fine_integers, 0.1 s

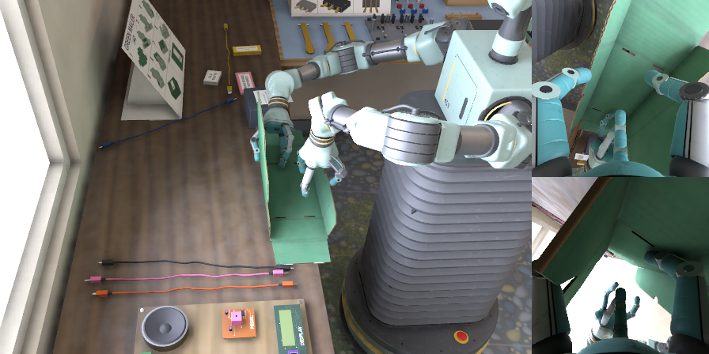R 554 -55 848, 11 87 -48, -99 7 -9, 76, tips 0 -48 147, 35 25 147, -41 24 147. L 469 105 911, 3 -9 -100, 53 85 -6, 79, tips 0 45 146, 44 -25 146, -40 -23 147. Base. Camera 692 1113 1892, -7 -72 -69, -100 7 3
55434,-5512,84756,-15278,15541,8006,7628,0,-4796,14661,3476,2466,14707,-4127,2420,14684,46937,10509,91147,8452,29733,-1190,7856,0,4495,14649,4420,-2519,14641,-3986,-2300,14695,0,0,0

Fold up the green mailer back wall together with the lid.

55314,-5451,83315,-15187,15328,7955,9863,0,-4349,14646,7576,2867,14107,-4151,2443,14686,46992,10533,91038,8423,29731,-1195,6517,0,3995,14549,3420,-2019,14541,-3186,-1800,14495,-3,-9,0
